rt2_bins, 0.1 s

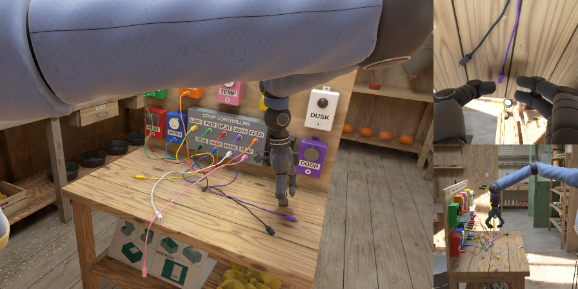R 787 -478 65, 6 -25 -97, 98 21 1, 34, tips 0 -29 159, 15 28 160, -15 27 160. Base. Camera -6 -683 542, 80 48 -37, 54 -84 8

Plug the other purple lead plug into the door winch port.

0 127 124 119 127 128 118 198 128 128 128 128 128 128 128 128 128 128 128 128
